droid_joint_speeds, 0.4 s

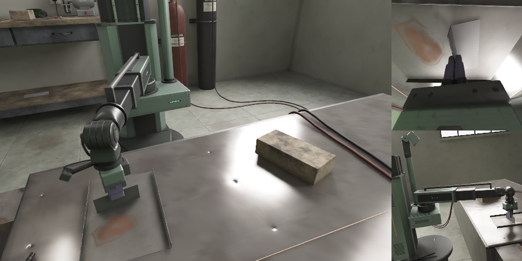R joints 18 123 123 0 -90 65, 663 -202 509, 0 0 -100, -99 -12 0, 1. Torso joints 222. Camera 1192 -172 960, -82 32 -48, 38 92 -3

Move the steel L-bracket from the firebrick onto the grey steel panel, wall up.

[0.00, 0.000, 0.000, 0.00, 0.00, 0.00, 1.00, 0.009]
